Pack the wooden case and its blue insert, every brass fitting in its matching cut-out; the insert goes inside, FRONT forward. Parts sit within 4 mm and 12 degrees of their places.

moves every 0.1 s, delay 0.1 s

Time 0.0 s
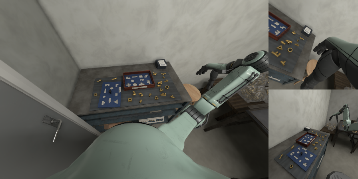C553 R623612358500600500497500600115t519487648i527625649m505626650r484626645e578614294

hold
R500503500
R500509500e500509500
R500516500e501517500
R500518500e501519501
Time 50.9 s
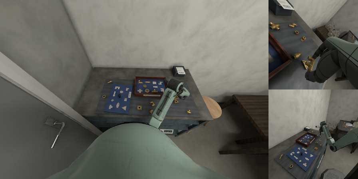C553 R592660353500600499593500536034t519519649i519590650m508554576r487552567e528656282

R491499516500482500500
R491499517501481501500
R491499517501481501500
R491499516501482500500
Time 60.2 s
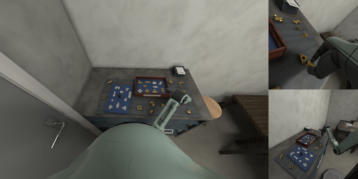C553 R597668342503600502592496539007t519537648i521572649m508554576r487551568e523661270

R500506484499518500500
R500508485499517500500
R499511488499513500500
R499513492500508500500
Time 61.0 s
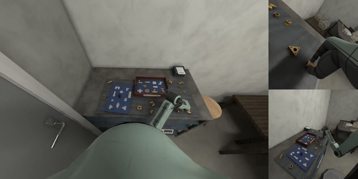C553 R596676333504600501600496508007t519537648i521572649m508554576r487551568e520662266

hold
R500501500t501507498i501494498
Rt500501500i500499500
Rt500499500i500501500
hold
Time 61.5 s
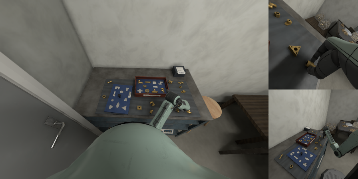C553 R596676334504600501600496508009t519536649i521573650m508554576r487551568e520662266

Rt500499500i500501500
Rt500499500i500501500
Rt500495500i499505500m500500501r500500501
R500499500t500492500i498510500m500499506r500498506
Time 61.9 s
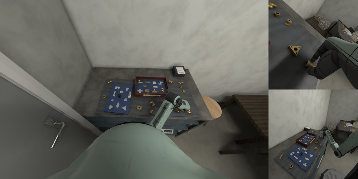C553 R596676334504600501600496508010t519534648i521574650m508554576r487551568e520662266

R500492500t500490500i498512500m500499505r500499506
R500484500500498500500t500489500i499513500m499499509r500499507
R500481500500491500500t500489500i499512500r500499506
R500484499500485500500i500509500m500500506r500499505
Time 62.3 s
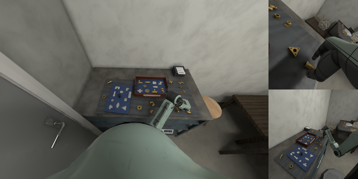C553 R596672334504600501599496511029t519522649i519589650m508552585r487549575e521662268

R500488499500482500500
R500493499500481500500m500500502
R500496500500481500500r500500501
R500496500500482501500
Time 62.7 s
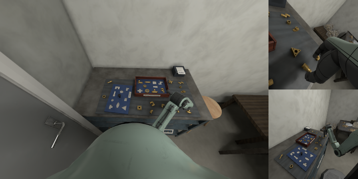C553 R597667333504600501592496538038t519516649i519596650m508552589r487548579e522662265

R500497499500482501500
R501498499500481500500
R500499500500481500500
R500499500500481500500
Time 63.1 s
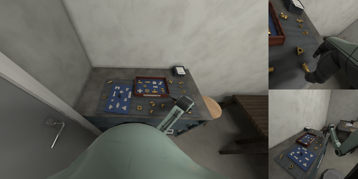C553 R597666333503600502577497563039t519516649i519596650m508552589r487548580e525662264

R501500499500482500500
R501500499500482501500
R500500500500481501500
R500500500500481500500
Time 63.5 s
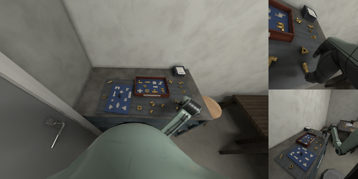C553 R597666333502600502556497583039t519516649i519596650m508552589r487548580e529661263

R500500500500482500500
R500500500500482500500
R500500499500481501500
R500500499500481501500
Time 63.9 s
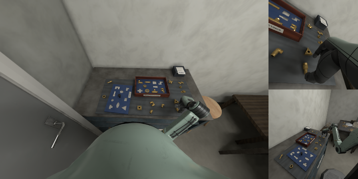C553 R597666333501600502530497595039t519516649i519596650m508552589r487548580e534659264

R500501500500482500500
R500501500500482500500
R501503500500481501500
R501503500500483501500
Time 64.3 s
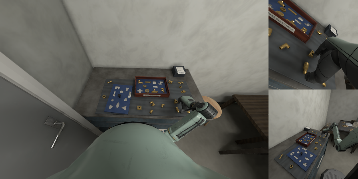C553 R597666333500600502501498600039t519516649i519596650m508552589r487548580e540657266

R500502499500490500500
hold
hold
hold
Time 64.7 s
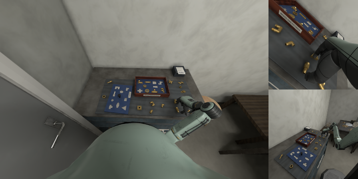C553 R597667333500600503488497599039t519516649i519596650m508552589r487548580e542656266

R500511500t500502500i500498500
R500520500t500505500i500495500
R500520500500499500500
R500515500t500504500i500495500
